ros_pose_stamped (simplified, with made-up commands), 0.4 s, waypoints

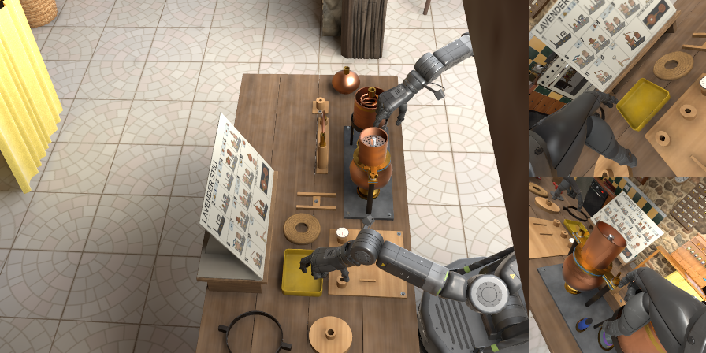R 392 -331 202, 17 5 -98, 94 30 18, 49, tips 15 3 124, 15 91 126, 6 43 74, -10 40 66, -21 39 59. L 661 150 125, 2 0 -100, -91 42 -2, 96, tips 15 12 123, 24 -106 124, 6 -106 125, -10 -41 66, -22 -39 59. Base. Camera 830 1100 1636, -1 -66 -75, -99 8 -5
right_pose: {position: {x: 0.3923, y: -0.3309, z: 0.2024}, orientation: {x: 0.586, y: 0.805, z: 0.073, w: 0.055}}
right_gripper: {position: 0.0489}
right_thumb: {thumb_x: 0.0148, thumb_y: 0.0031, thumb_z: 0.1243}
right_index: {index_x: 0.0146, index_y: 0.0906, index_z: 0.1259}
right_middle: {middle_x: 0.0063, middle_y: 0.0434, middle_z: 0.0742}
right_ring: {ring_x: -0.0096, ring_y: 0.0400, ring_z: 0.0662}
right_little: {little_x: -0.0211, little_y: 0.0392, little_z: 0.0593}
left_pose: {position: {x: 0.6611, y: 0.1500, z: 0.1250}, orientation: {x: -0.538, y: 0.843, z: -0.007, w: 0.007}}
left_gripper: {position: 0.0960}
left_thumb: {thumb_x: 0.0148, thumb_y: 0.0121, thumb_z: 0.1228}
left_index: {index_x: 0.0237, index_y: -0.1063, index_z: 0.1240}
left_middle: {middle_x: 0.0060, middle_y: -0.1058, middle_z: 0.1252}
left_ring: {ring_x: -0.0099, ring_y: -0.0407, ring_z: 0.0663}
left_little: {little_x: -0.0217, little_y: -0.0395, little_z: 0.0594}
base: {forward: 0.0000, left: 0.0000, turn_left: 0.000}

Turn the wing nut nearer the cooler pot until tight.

right_pose: {position: {x: 0.3879, y: -0.3231, z: 0.2027}, orientation: {x: 0.571, y: 0.817, z: 0.070, w: 0.049}}
right_gripper: {position: 0.0334}
right_thumb: {thumb_x: 0.0149, thumb_y: 0.0032, thumb_z: 0.1243}
right_index: {index_x: 0.0231, index_y: 0.0772, index_z: 0.1259}
right_middle: {middle_x: 0.0063, middle_y: 0.0435, middle_z: 0.0747}
right_ring: {ring_x: -0.0097, ring_y: 0.0389, ring_z: 0.0647}
right_little: {little_x: -0.0209, little_y: 0.0391, little_z: 0.0591}
left_pose: {position: {x: 0.6602, y: 0.1504, z: 0.1256}, orientation: {x: -0.535, y: 0.845, z: -0.010, w: 0.005}}
left_thumb: {thumb_x: 0.0148, thumb_y: 0.0071, thumb_z: 0.1233}
left_index: {index_x: 0.0237, index_y: -0.1018, index_z: 0.1245}
left_middle: {middle_x: 0.0060, middle_y: -0.1034, middle_z: 0.1251}
left_ring: {ring_x: -0.0099, ring_y: -0.0407, ring_z: 0.0658}
left_little: {little_x: -0.0216, little_y: -0.0395, little_z: 0.0595}
base: {forward: 0.0001, left: -0.0001, turn_left: -0.001}
